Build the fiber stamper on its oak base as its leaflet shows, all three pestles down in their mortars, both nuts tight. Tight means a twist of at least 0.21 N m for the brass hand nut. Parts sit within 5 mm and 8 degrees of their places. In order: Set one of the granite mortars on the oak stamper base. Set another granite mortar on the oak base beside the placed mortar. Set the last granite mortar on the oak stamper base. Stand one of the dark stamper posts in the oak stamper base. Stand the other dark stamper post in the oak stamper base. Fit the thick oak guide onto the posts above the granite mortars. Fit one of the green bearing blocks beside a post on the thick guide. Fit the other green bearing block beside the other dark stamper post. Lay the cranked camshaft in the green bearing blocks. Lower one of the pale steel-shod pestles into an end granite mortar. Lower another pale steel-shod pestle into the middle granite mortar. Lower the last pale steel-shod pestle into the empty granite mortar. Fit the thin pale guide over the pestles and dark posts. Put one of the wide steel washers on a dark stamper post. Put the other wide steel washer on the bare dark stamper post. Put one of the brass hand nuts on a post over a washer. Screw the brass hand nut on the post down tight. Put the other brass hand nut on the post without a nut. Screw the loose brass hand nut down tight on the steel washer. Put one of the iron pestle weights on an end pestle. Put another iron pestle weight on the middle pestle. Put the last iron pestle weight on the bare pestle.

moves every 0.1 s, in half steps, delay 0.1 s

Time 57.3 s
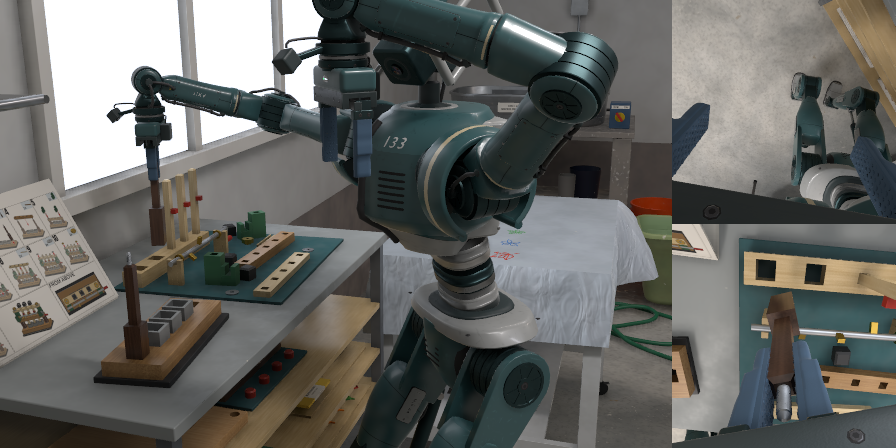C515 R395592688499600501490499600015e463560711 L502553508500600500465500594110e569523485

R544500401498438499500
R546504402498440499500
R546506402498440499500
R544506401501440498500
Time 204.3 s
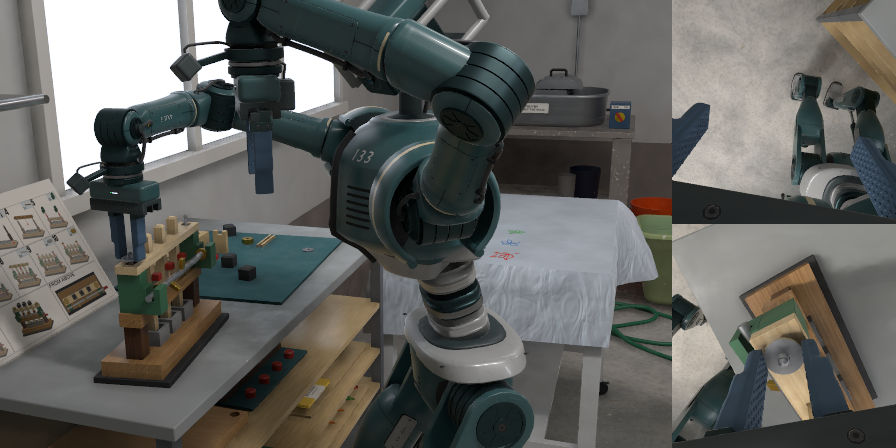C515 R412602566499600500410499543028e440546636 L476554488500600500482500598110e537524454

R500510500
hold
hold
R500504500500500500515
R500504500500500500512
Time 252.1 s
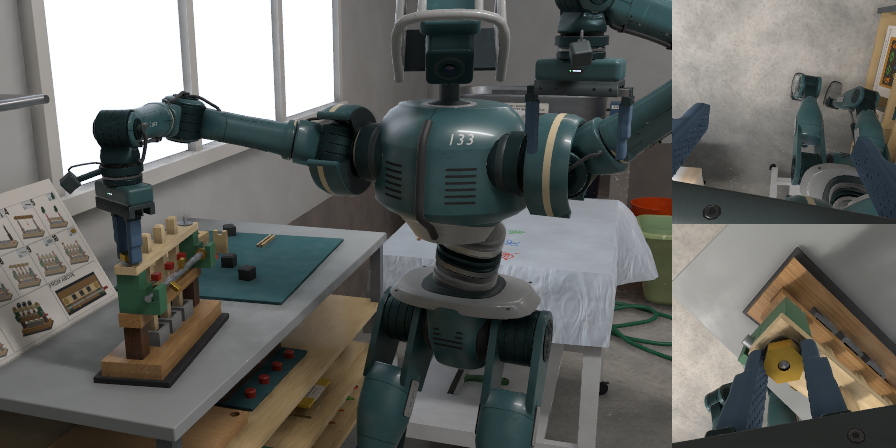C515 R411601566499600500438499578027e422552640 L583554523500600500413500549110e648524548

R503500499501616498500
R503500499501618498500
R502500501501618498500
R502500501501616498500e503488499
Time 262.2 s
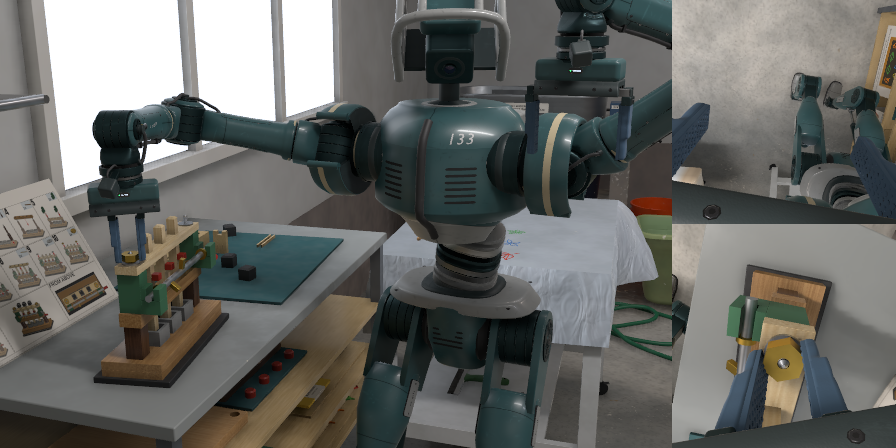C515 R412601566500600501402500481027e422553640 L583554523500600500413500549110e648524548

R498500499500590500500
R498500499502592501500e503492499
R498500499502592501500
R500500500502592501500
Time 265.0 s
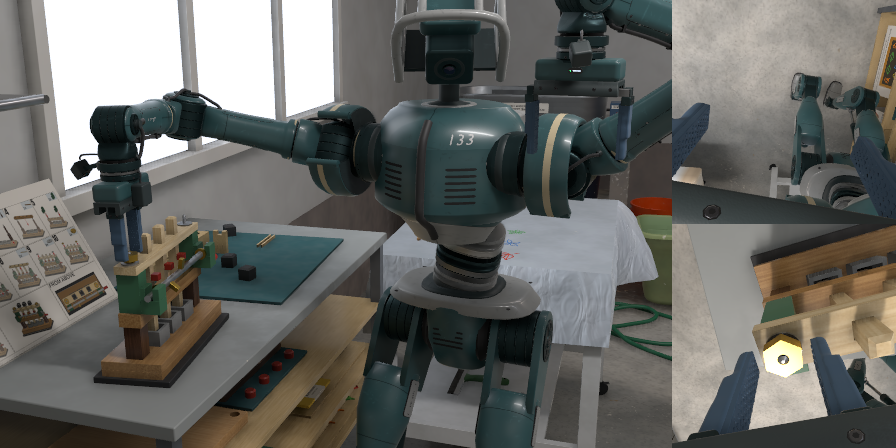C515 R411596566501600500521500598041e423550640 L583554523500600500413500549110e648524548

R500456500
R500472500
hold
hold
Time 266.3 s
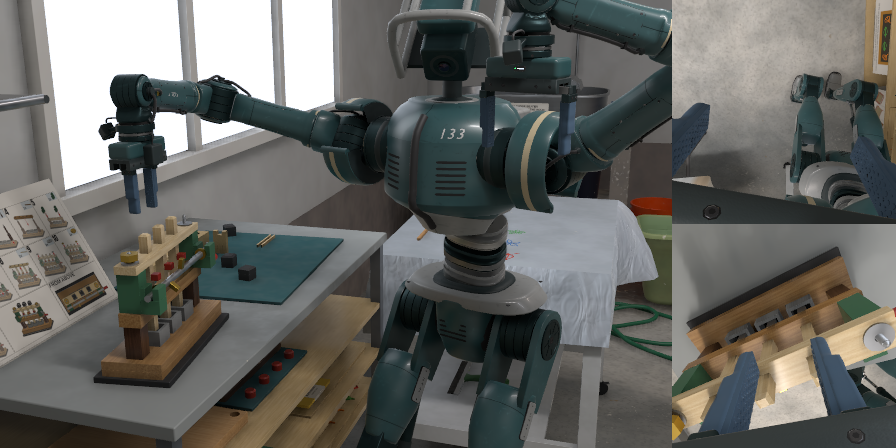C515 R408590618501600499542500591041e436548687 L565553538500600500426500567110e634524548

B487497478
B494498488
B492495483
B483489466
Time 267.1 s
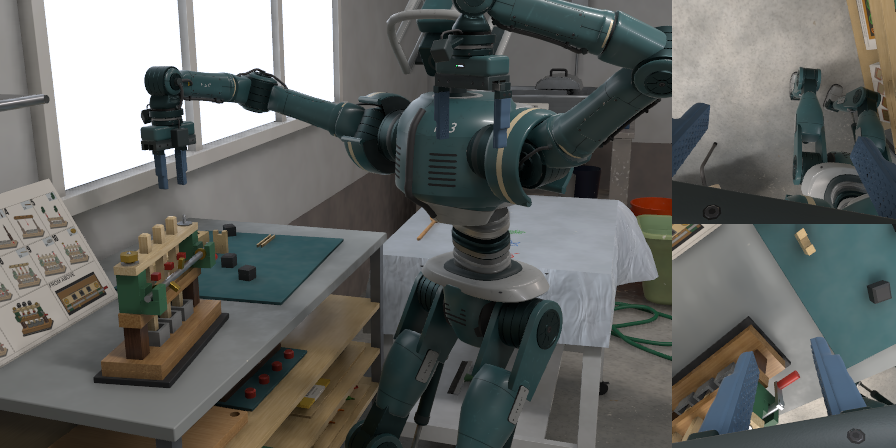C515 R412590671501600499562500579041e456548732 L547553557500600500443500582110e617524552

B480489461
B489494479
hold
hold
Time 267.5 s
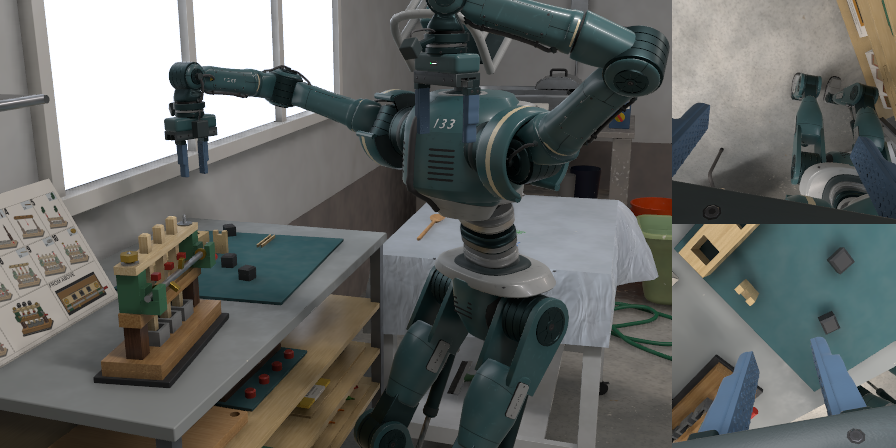C515 R417590689501600499568500574041e464548747 L543553565500600499449500586110e612524554

hold
hold
hold
hold
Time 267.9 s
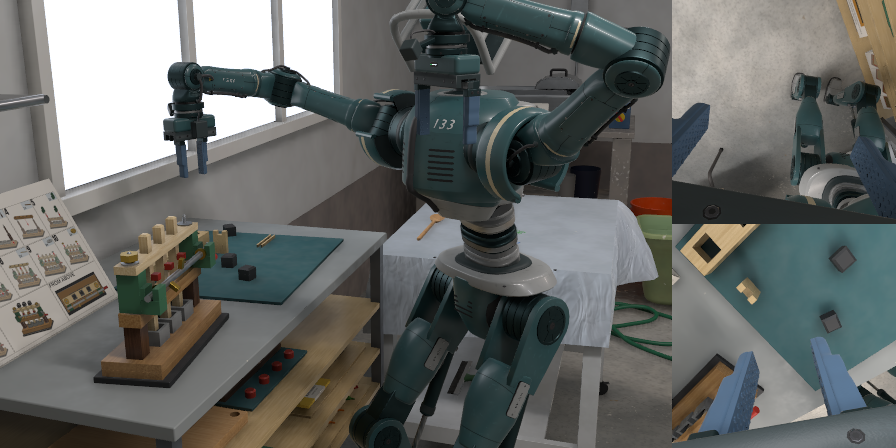C515 R416590688501600499567500574041e464548746 L542553565500600500449500586110e612524554

hold
R495512525500482500500
R490524550500464500500
R485534572500450500500
R482540581500440500500
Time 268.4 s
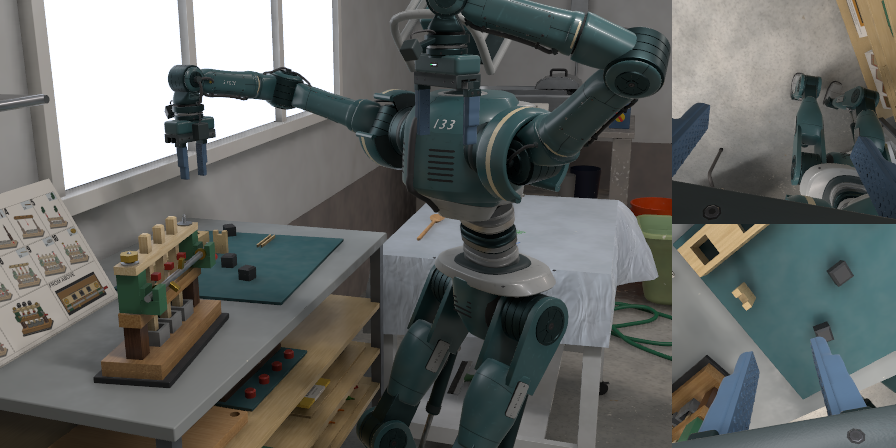C515 R415593694501600499557500582041e465550749 L542554565500600500449500586110e612524554

R480542588500436500500
R479544589500434500500
R479542589501434503500
R480542588501434503500
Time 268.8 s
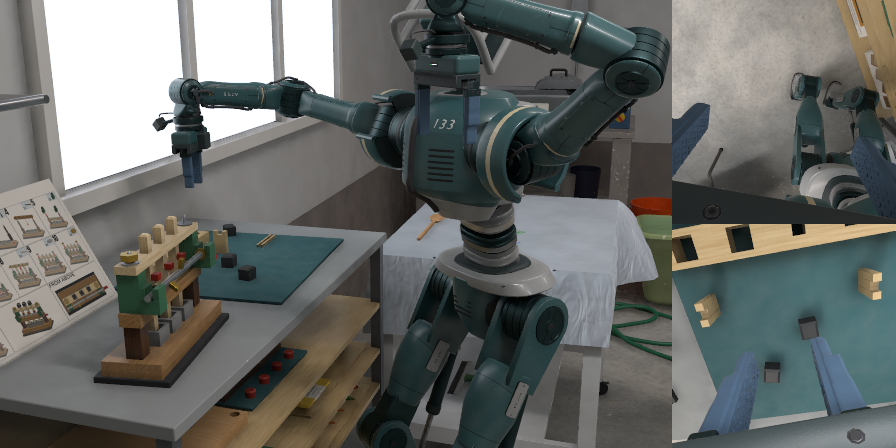C515 R411602712501600500514500599041e470557758 L542554565500600500449500586110e612524554

R480542588500436500500
R482544589500434500500
R482544589499434502500
R482542589501434503500
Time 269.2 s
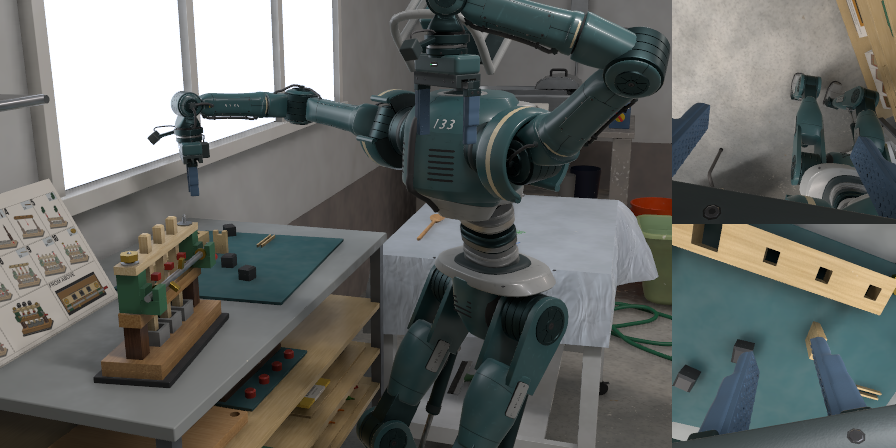C515 R407611731501600500466500594041e474562765 L542554565500600500449500586110e612524554

R480542588502434501500
R480542588500434500500
R482542589500436500500
R483544587499436502500e497502496
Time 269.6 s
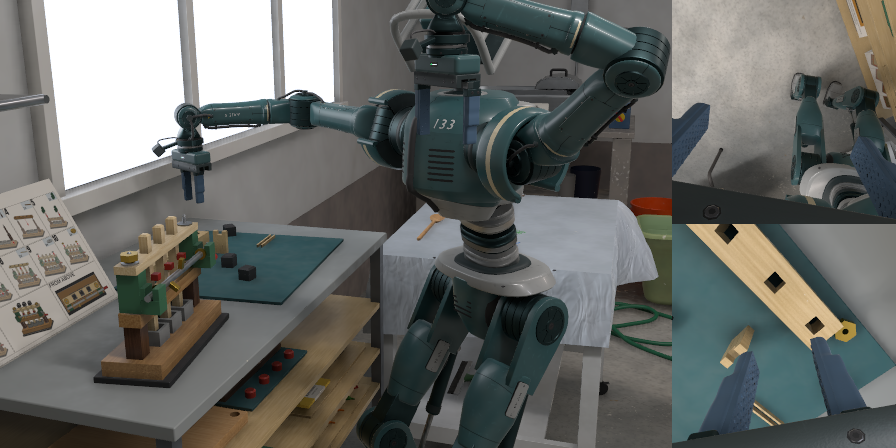C515 R403622753500600500422500562041e477566767 L542554565500600500449500586110e612524554

R484554578499442502500
R485560563501452503500
R492560539502470501500
R495550518502486501500
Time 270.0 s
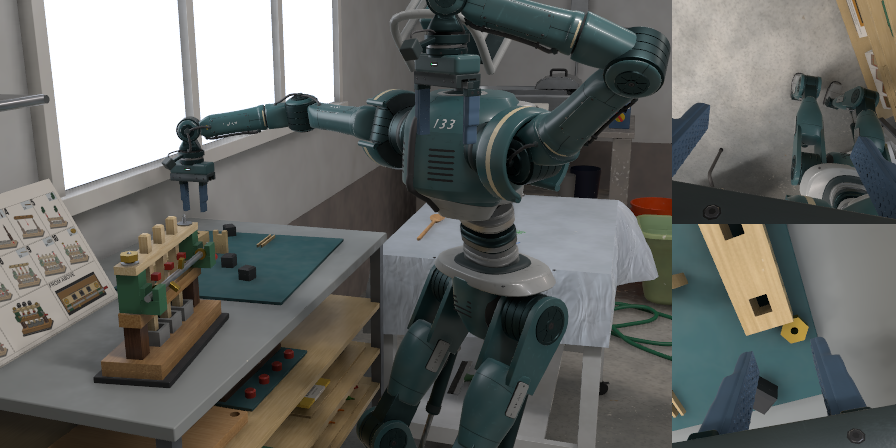C515 R400632768500600500405500531041e475567765 L542554565500600500449500586110e612524554

R497528505
R500508500
R501500498500500500500
hold
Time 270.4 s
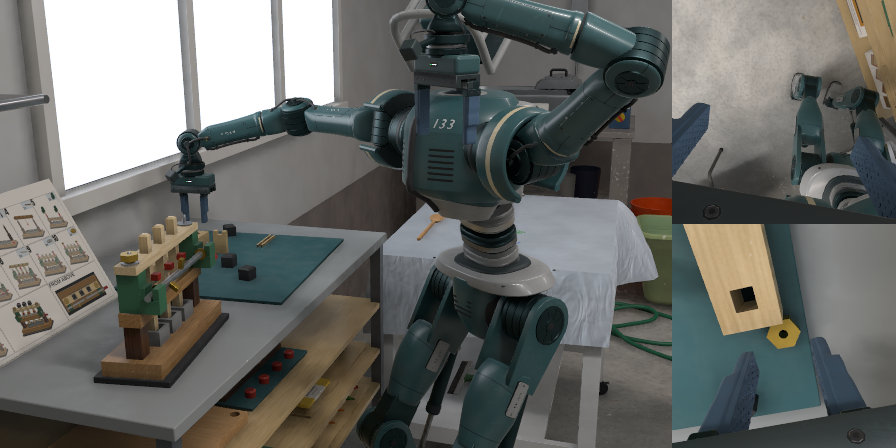C515 R399639770500600501403499525041e473569764 L542554565500600500449500586110e612524554

R500504500
R500520500
R498540499
R498550499
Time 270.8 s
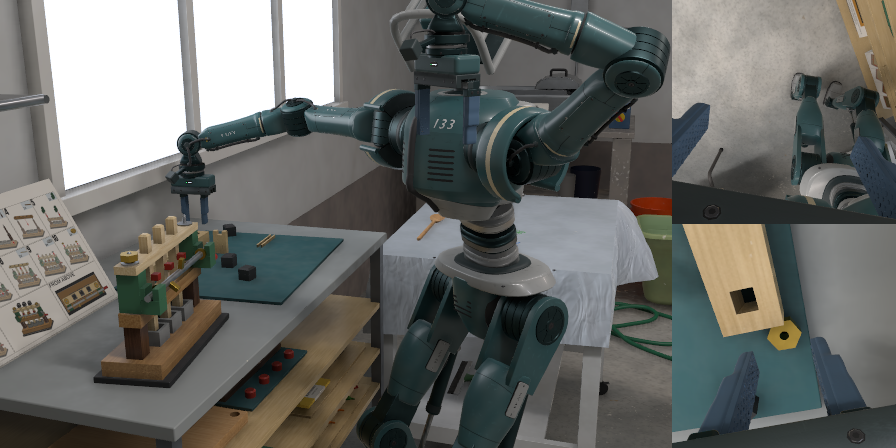C515 R399641770500600501403500525041e473569763 L542554565500600500449500586110e612524554

R500548500498500499500
R500536500
R500524500
hold
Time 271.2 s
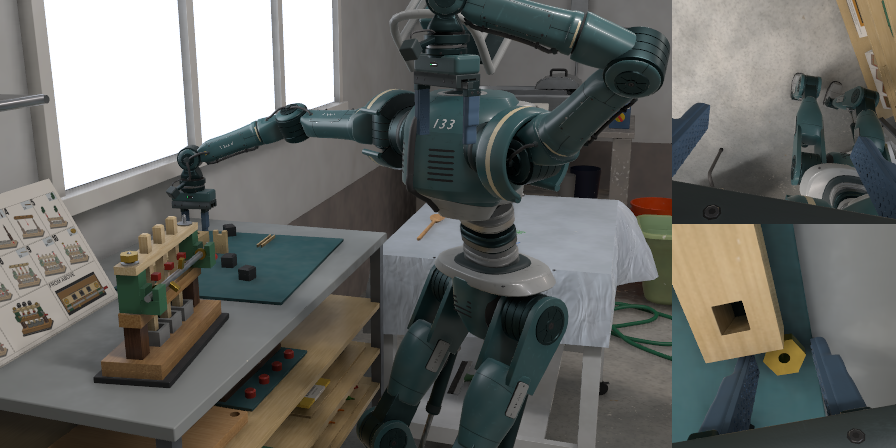C515 R399651770500600500403500524041e470573760 L542554565500600500449500586110e612524554

R500504500
hold
R500500500500500500475
hold
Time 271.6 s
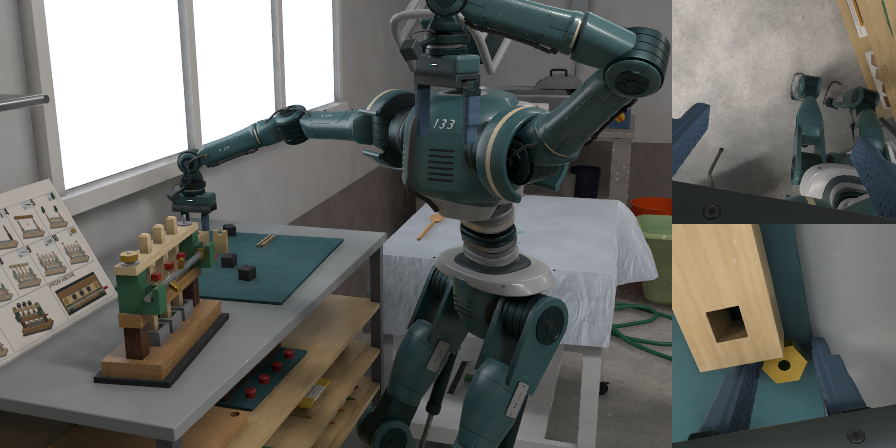C515 R399652770500600500403500525041e470573760 L542554565500600500449500586110e612524554

hold
hold
hold
hold
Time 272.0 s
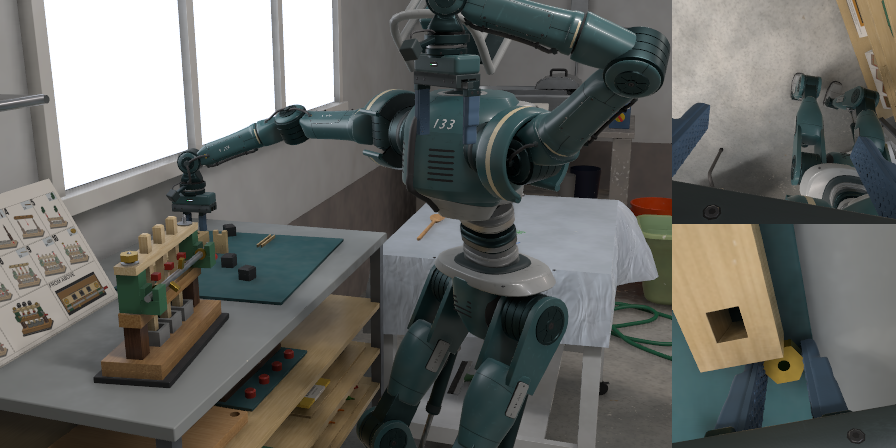C515 R399652770500600500403500524027e470573760 L542554565500600500449500586110e612524554

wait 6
R501472498
R500442496500498500500
R503422479500492500500
R507418458500484500500
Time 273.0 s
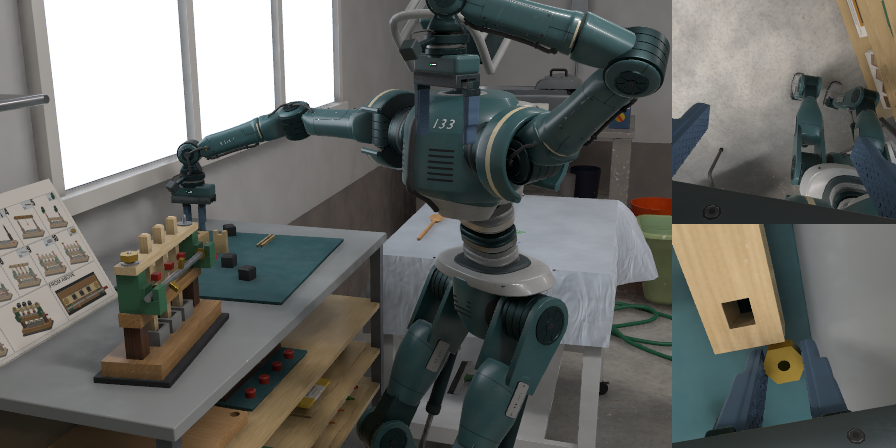C515 R399644769500600500403500523027e472571762 L542554565500600500449500586110e612524554

R512434431500474500500
R512452413500466500500
R515462405500464500500
R516464403498464499500e497484494
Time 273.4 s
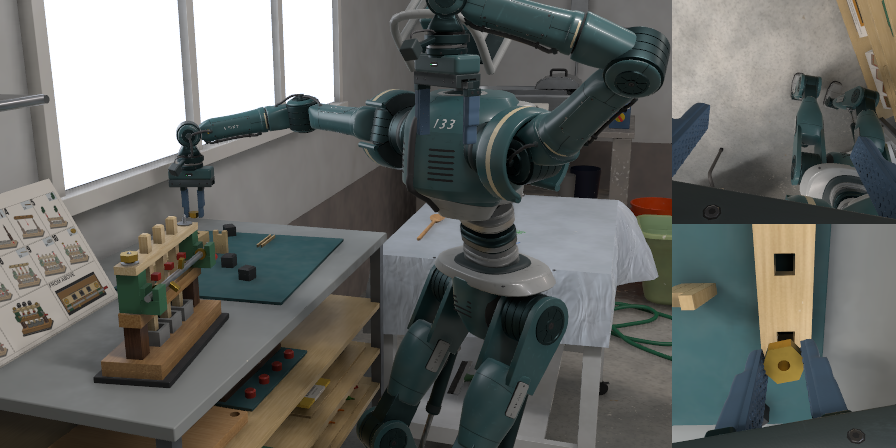C515 R402630751499600501400499499027e476567767 L542554565500600500449500586110e612524554

R517464401498462499500
R517462401500462500500
R516464403500462500500
R516464403498462499500
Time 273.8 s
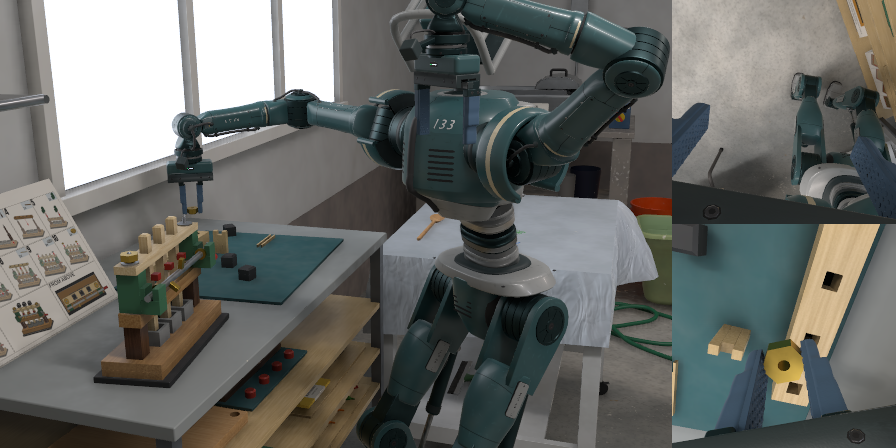C515 R405623732499600501403499475027e474564765 L542554565500600500449500586110e612524554

R517464401498464499500
R516464403500464500500
R515462405500462500500
R516464403500462500500e471472454
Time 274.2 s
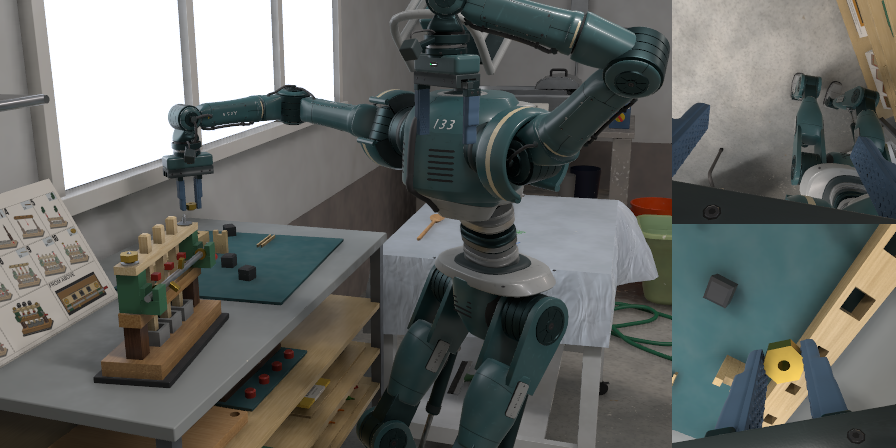C515 R409614709499600500416499446027e468560756 L542554565500600500449500586110e612524554

R517464404500464500500e471470449
R516464406500464500500e471472445
R517464404498464499500
R516462403498464499500
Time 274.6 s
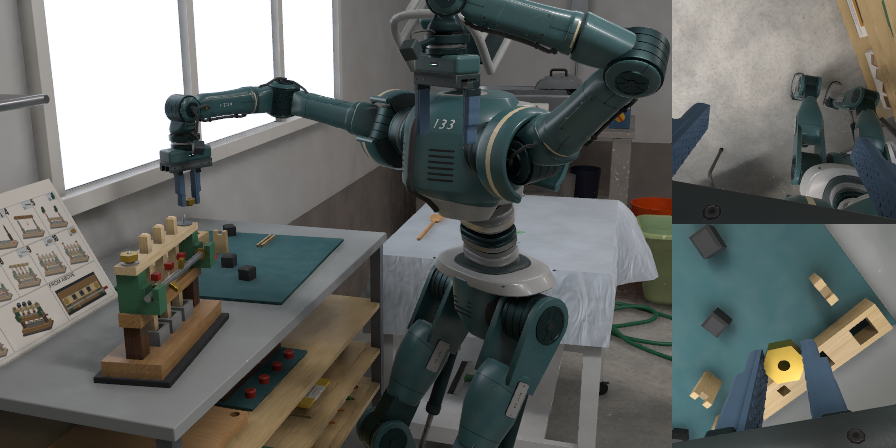C515 R413606688499600500434500425027e462554745 L542553565500600500449500586110e612524554

R516464403500462500500
R516464403500462500500
R516464403500464500500
R517464404500464500500
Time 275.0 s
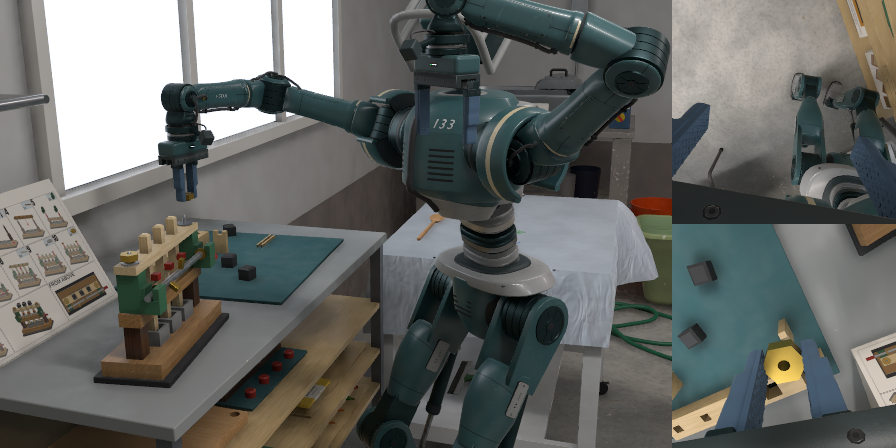C515 R416598666499600500458500409027e457549729 L542554565500600500449500586110e612524554

R517464404500462500500e492478420
R516464403498462499500e497478416
R516464403498464499500e502480411
R515466405499464502500
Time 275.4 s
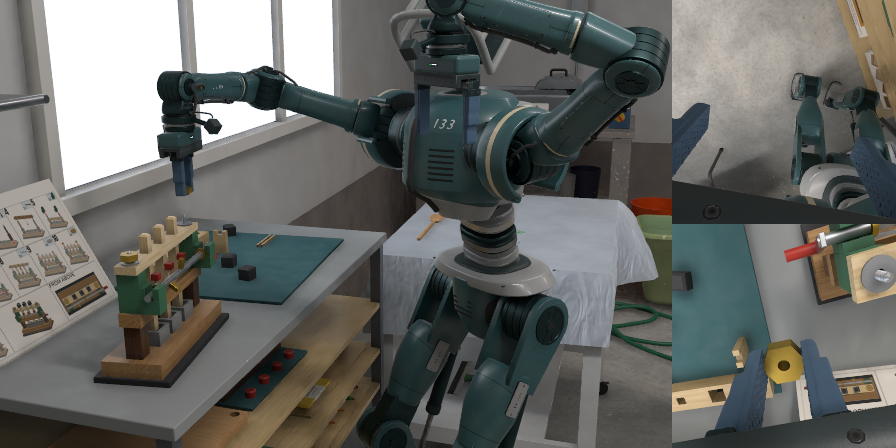C515 R420591645500600500485500401027e456545711 L542554565500600500449500586110e612524554

R516478406499464502500
R515496412500466500500
R510522441500478500500
R503538474499490502500
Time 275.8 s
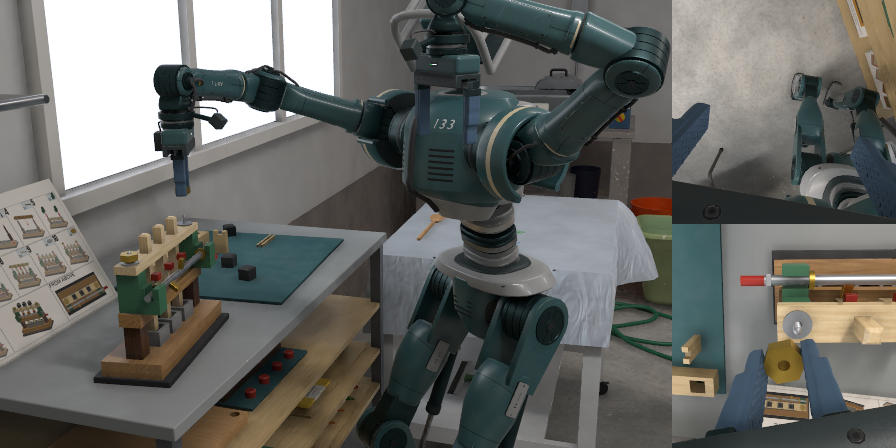C515 R423588629500600500507500400027e458545696 L542554565500600500449500586110e612524554

R499530497
R499510502
hold
hold
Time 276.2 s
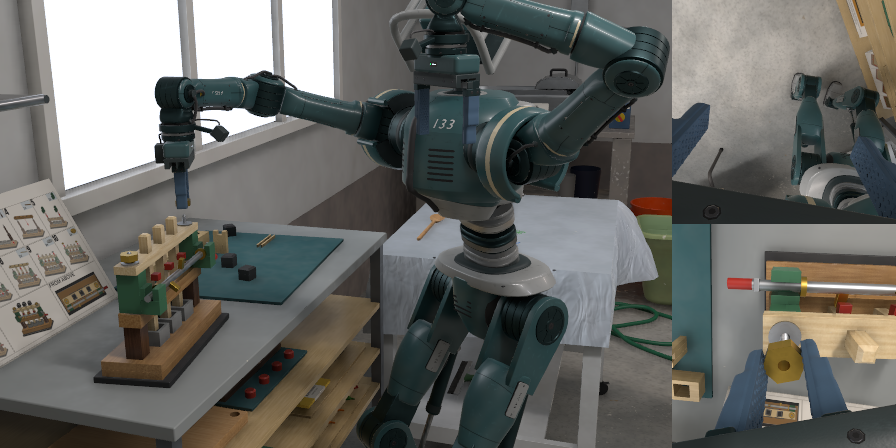C515 R423593627499600500509500400027e457547694 L542554565500600500449500586110e612524554

R500512500
R500522500
R500524500
R500520500
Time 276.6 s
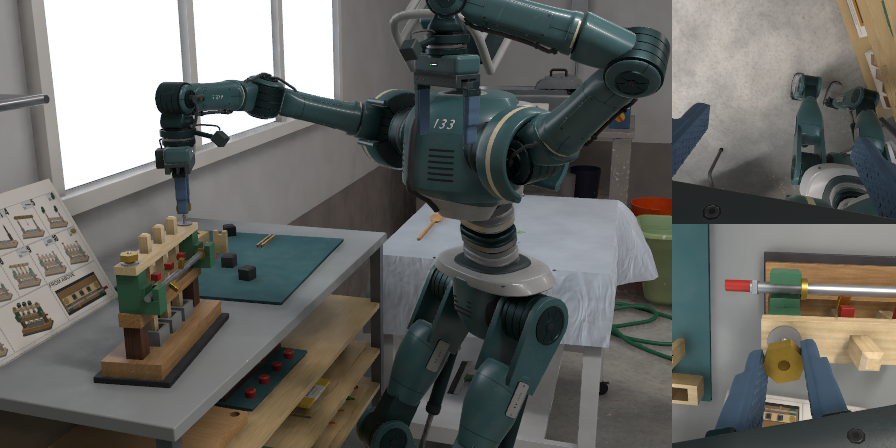C515 R423597627500600500509500400027e457548694 L542554565500600500449500586110e612524554

R500520500
R500518500
R500512500
hold
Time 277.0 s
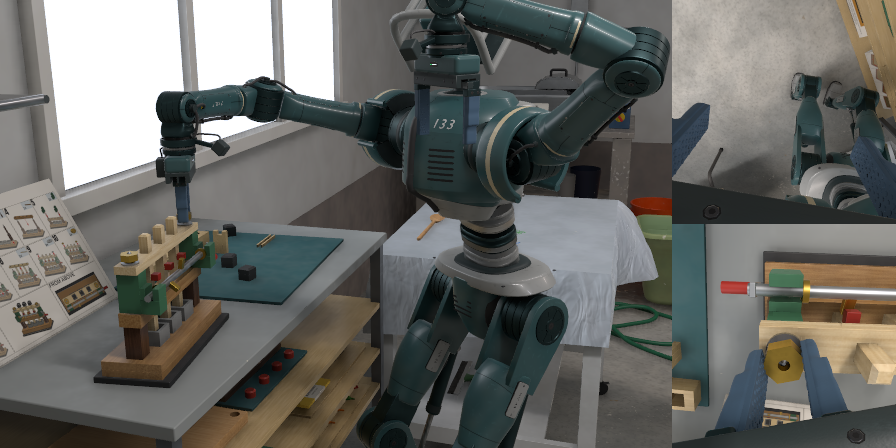C515 R423600627499600500509500400027e456550695 L542554565500600500449500586110e612524554

hold
hold
R500504500500548500500
R500504500500598500500
R500504500500616500500e504488497
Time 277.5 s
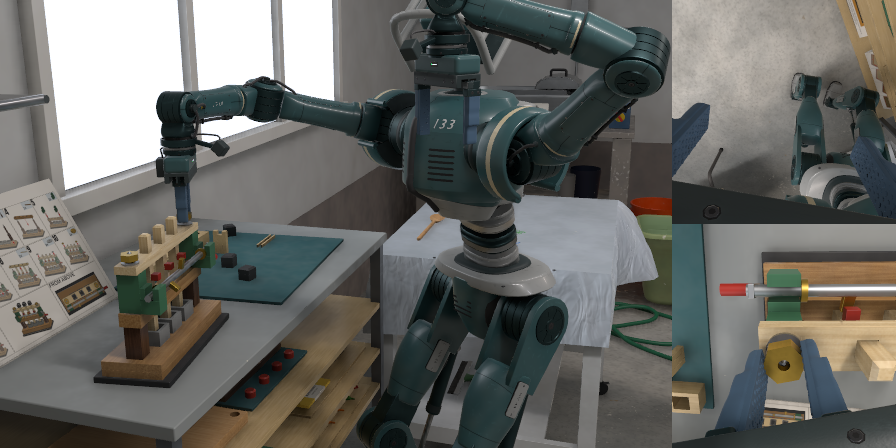C515 R423600627499600500495500400027e456550695 L543554565500600500449500586110e612524554

R498504499501618498500
R498504499501618498500
R500504500500618500500
R502502501500618500500
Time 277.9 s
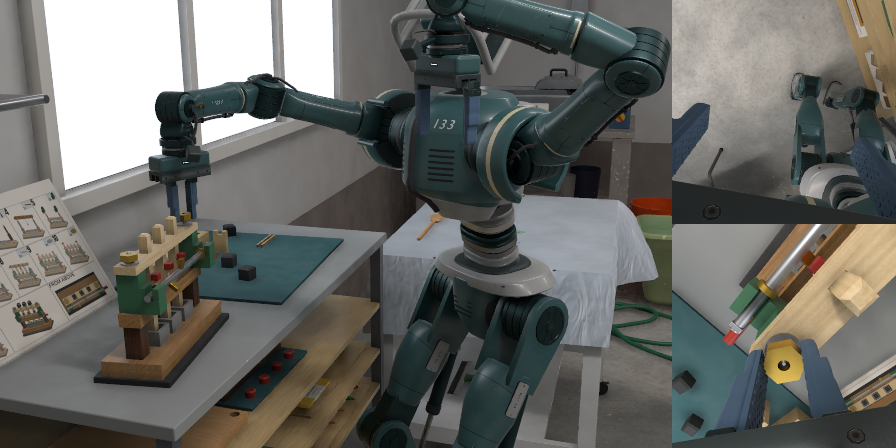C515 R422600627500600500421500439027e457548694 L543554565500600500449500586110e612524554

R500502500501618498500
R500502500501618498500e504488493
R500502500501618498500
R502502501501618498500
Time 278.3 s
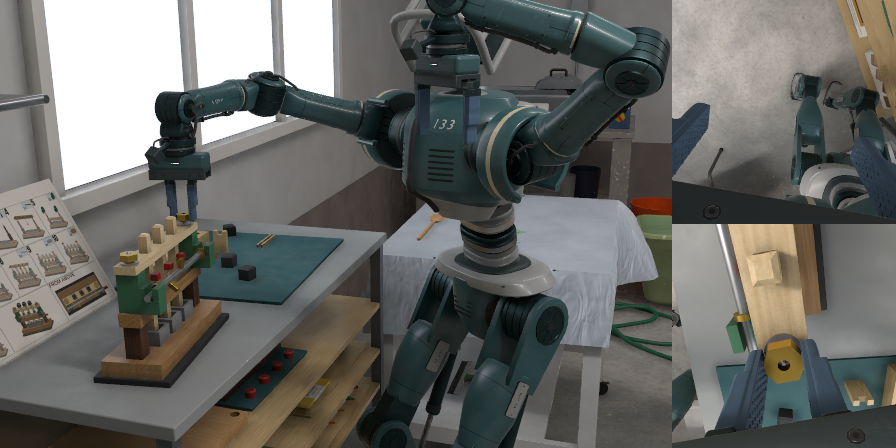C515 R422600627500600500406500533027e458545694 L542553565500600500449500586110e612524554

R502502501501616498500
R502502501501616498500
R500502500501618498500
R500502500502618497500e509486492
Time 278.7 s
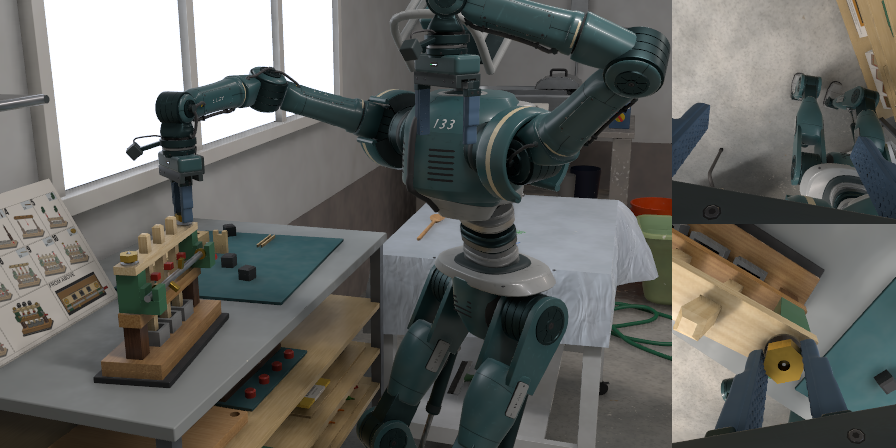C515 R422600627499600500464500593027e459543694 L542554565500600500449500586110e612524554

R500502500499618497500
R503502499501618498500
R503502499501618498500
R502502501499616497500
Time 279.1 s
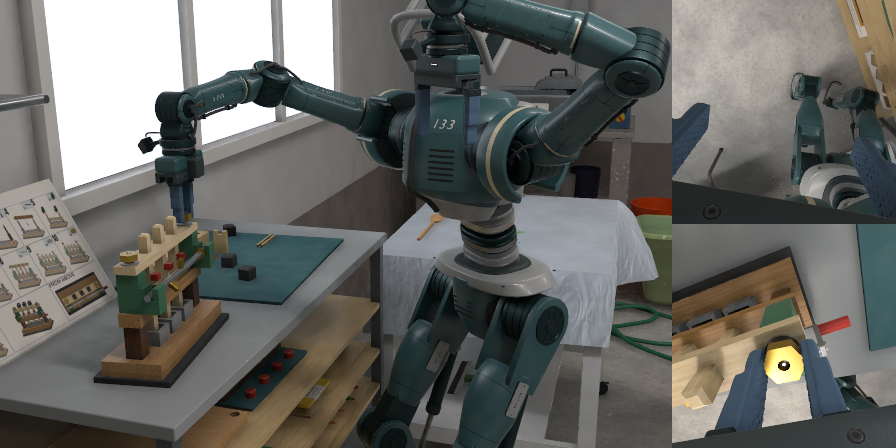C515 R422600627499600500549500587027e460540692 L543554565500600500449500586110e612524554

R500500500499616497500
R500500500499616497500e501498498
R501500498499610497500
R503500499499570497500
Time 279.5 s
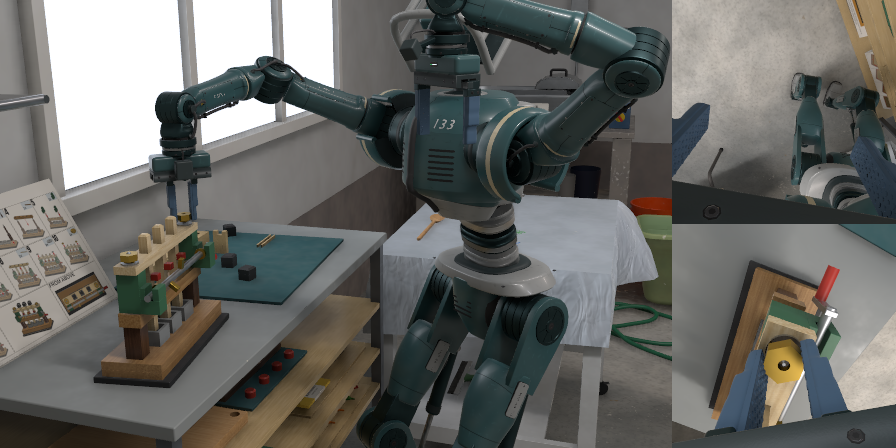C515 R422600627500600500598501519027e461539692 L542554565500600500449500586110e612524554

hold
R500500500499504497500
R500500500
hold
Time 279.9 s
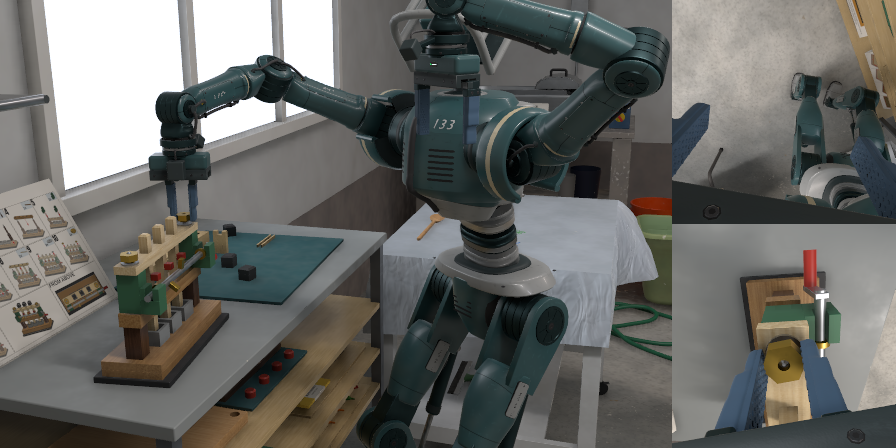C515 R422600627500600500600500499027e461538692 L542554565500600500449500586110e612524554

hold
hold
R503500499498500499514
R503500499498500499512
hold
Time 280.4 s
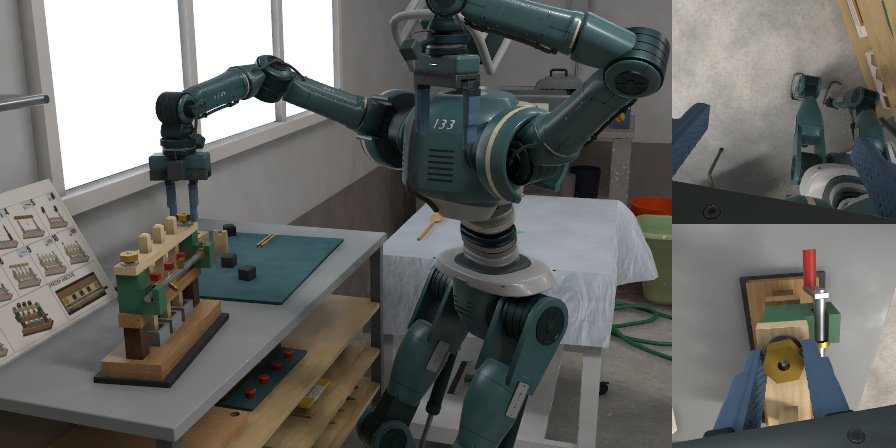C515 R423600627499600499600501498037e461538692 L542554565500600500449500586110e612524554

hold
R499502502501474498500
R499500502500428500500
R500500500500394500500
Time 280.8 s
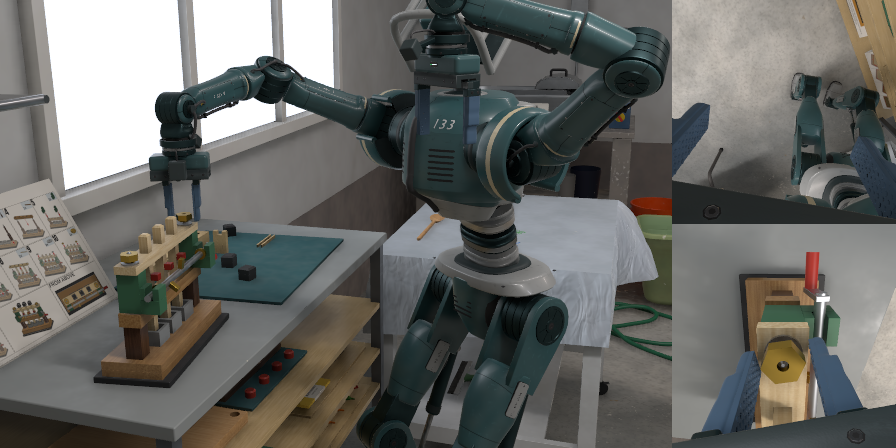C515 R423601627500600500599500513039e461539692 L542554565500600500449500586110e612524554

R500500500500384500500
R498500499500382500500
R498500499500384500500
R500502500498384499500
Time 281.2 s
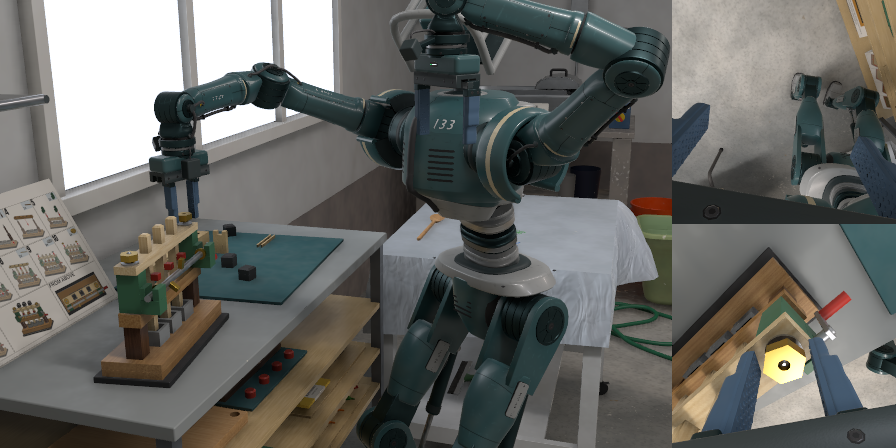C515 R422600627501600500545499589039e459543693 L542554565500600500449500586110e612524554

R500500500498384499500
R500500500499384502500
R500500500499384502500
R500500500500384500500e499504502
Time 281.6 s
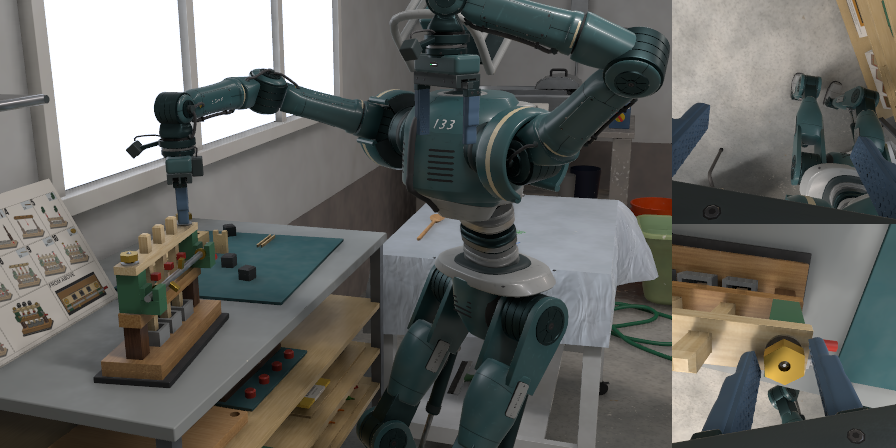C515 R422600627500600500471500596039e458545693 L542554565500600500449500586110e612524554

R500500500500384500500
R501500498498382499500
R500502500498384499500
R500500500500384500500
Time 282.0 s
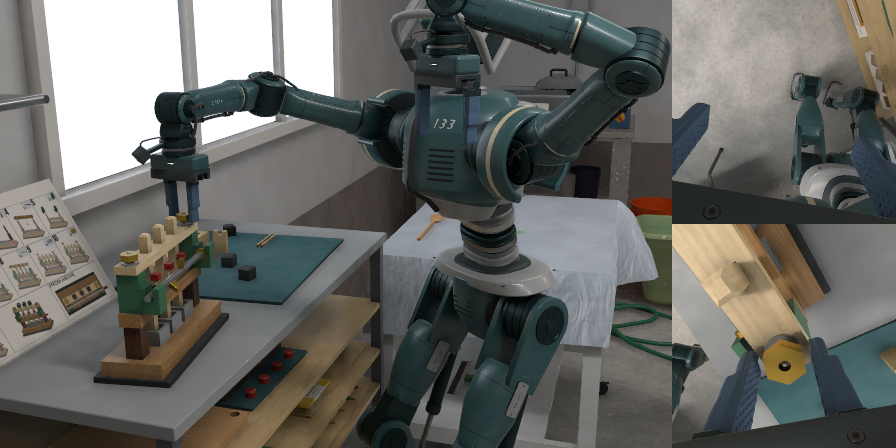C515 R422601627500600500408500539039e457547694 L542554565500600500449500586110e612524554

R500500500500382500500
R501500498500382500500
R500500500498384499500
R500500500498384499500e500502504
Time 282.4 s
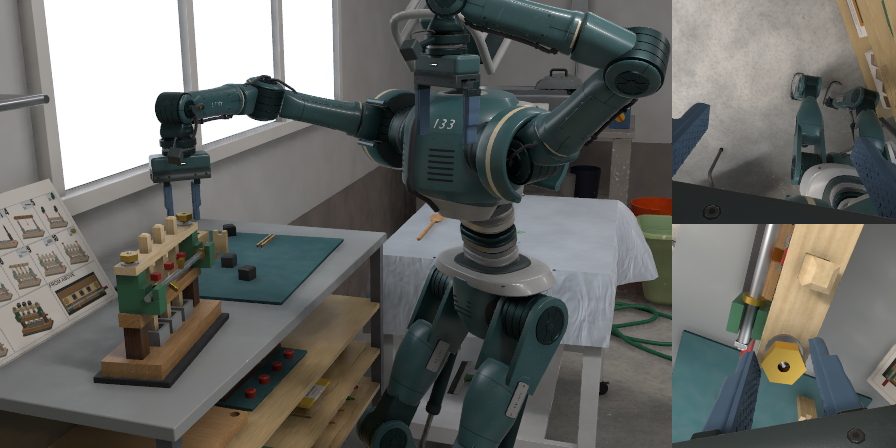C515 R423600627500600500416500446039e457550694 L542554565500600500449500586110e612524554

R499500502500384500500
R500500500499384502500
R500500500500384500500
R500500500500384500500
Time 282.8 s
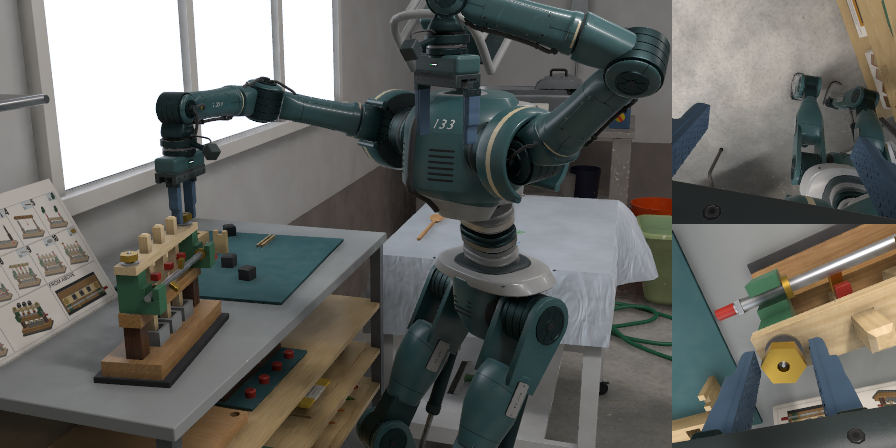C515 R423601627500600500488500401039e456551695 L542554565500600500449500586110e612524554

R500500500500382500500
R500500500500408500478
R500500500500456500500
hold
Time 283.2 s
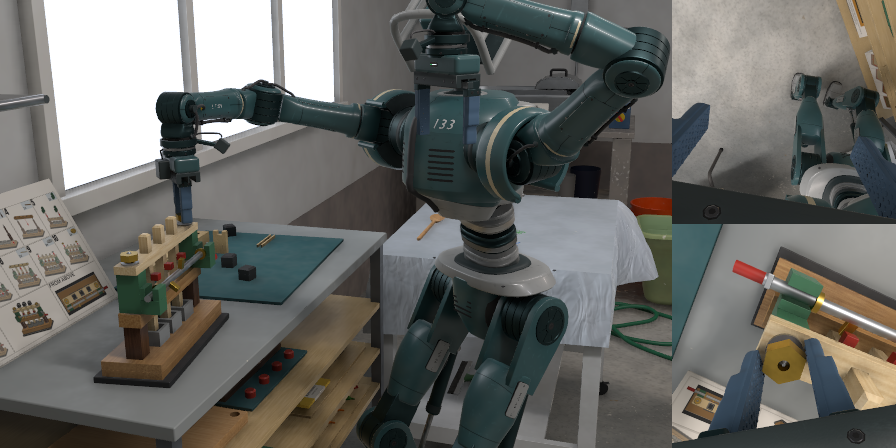C515 R422601627499600500549500413027e456552695 L542554565500600500449500586110e612524554

hold
hold
hold
R500500500500526500500
R500500500500574500500e503490499
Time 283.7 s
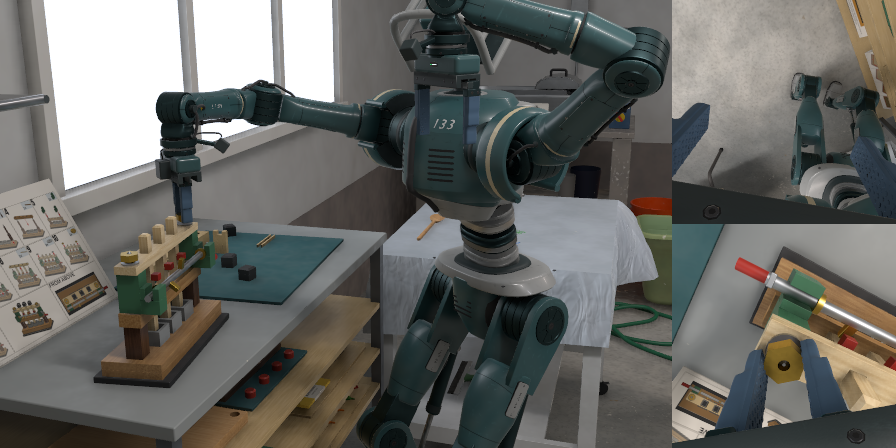C515 R423601627499600500547500412027e456552695 L542554565500600500449500586110e612524554

R500500500500608500500
R500500500500618500500
R500500500500618500500
R500500500501620498500
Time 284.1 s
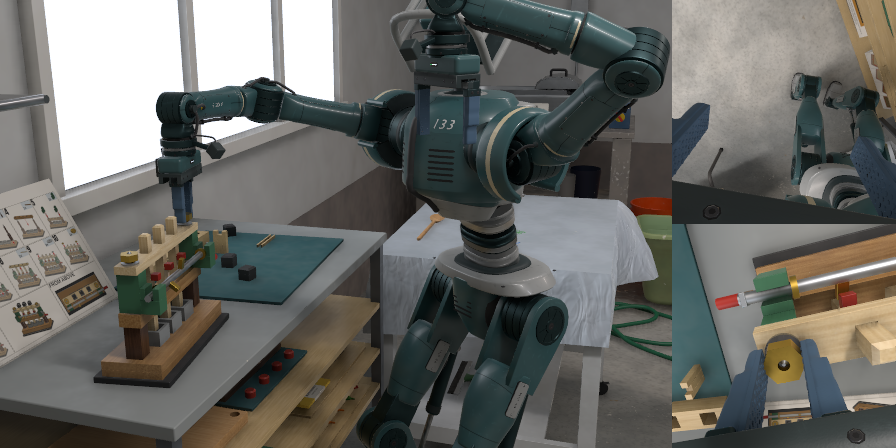C515 R422601627499600500472500404027e456551695 L542554565500600500449500586110e612524554

R500500500501620498500
R500500500501620498500e505488498
R502500501501618498500
R502500501501618498500
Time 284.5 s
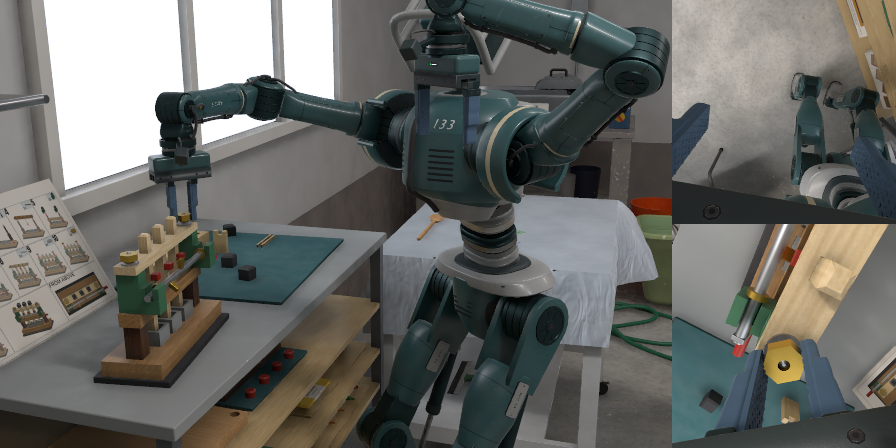C515 R422601627500600500408500462027e457549694 L542554565500600500449500586110e612524554

R500500500501620498500
R500500500501620498500
R503500499501618498500
R503500499501618498500
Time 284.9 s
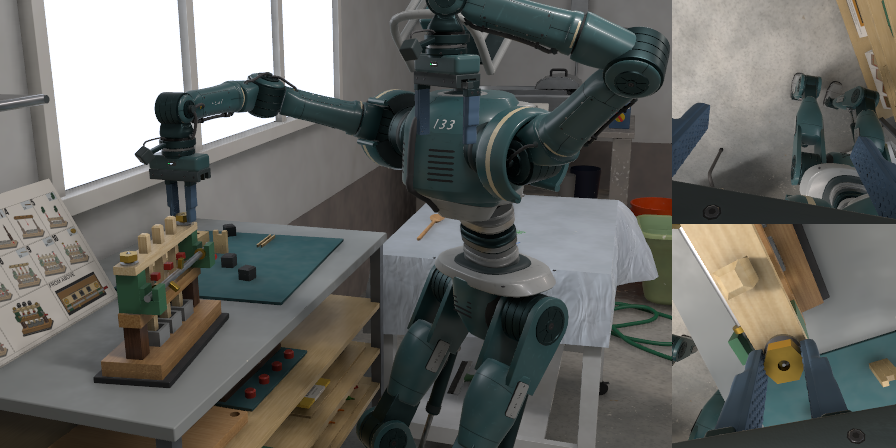C515 R422601627500600500412500548027e457547694 L542554565500600500449500586110e612524554

R502500501501620498500e505486496
R502500501501618498500
R502500501501618498500
R502500501499618497500
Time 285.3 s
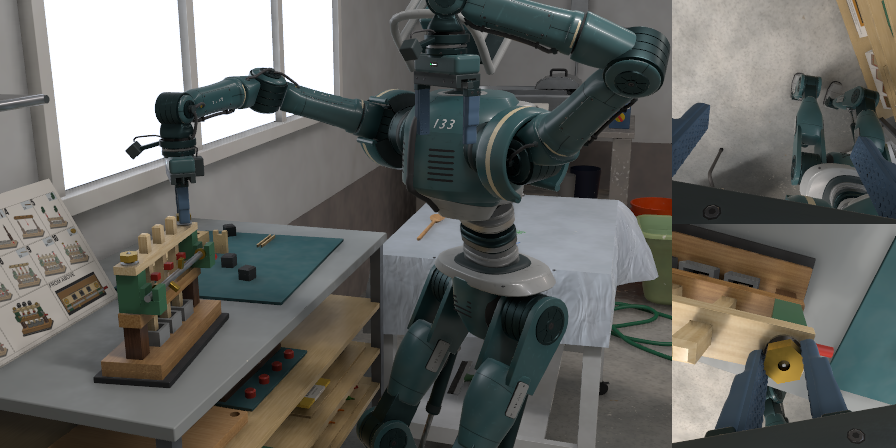C515 R422601627500600500492500600027e458544693 L542554565500600500449500586110e612524554

R500500500499620497500
R500500500499620497500
R503500499501618498500e507486495
R503500499501618498500
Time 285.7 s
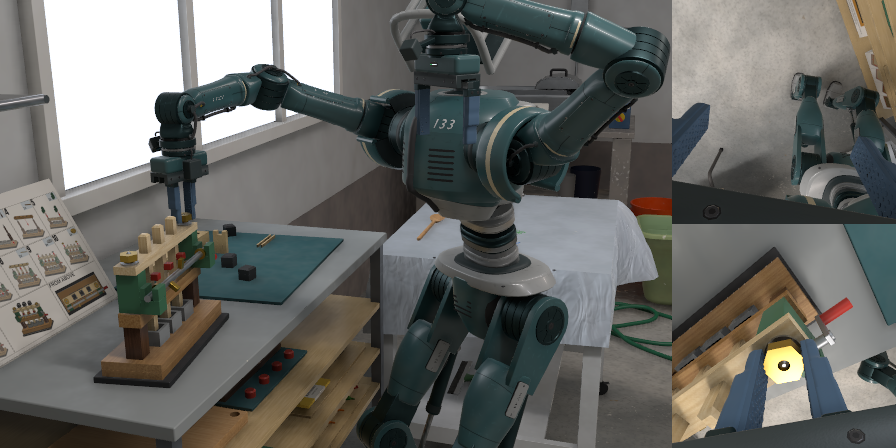C515 R422601627500600500565500576027e459543693 L542554565500600500449500586110e612524554

R502500501499618497500
R500500500499620497500
R501500498501592498500
R503500499500544500500
